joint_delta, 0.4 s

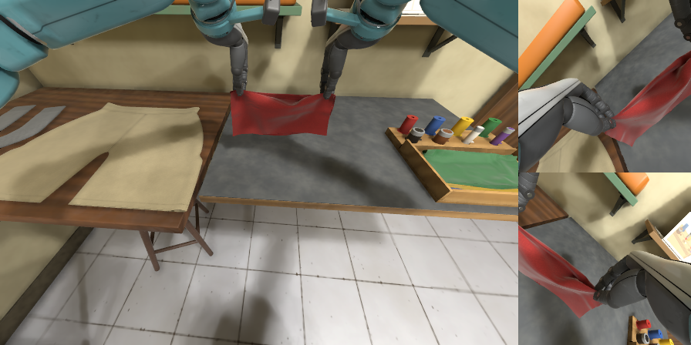R joints 126 27 -75 88 67 -91 58, 672 -115 194, 7 0 -100, 100 -1 7, 0, tips 16 40 124, 21 53 125, 4 52 124. L joints 133 22 -86 84 73 -84 62, 673 80 194, 7 -1 -100, -100 1 -7, 0, tips 16 -40 124, 21 -54 125, 5 -53 124. Torso joints 84. Base. Head 4 46. Camera 260 6 351, 69 5 -72, 7 -100 0

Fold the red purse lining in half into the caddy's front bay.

R500501500500500501500500t500502499i500498499m500500500 L500499500499500500500500t500498499i500502499m500500500 B502411501 E500500
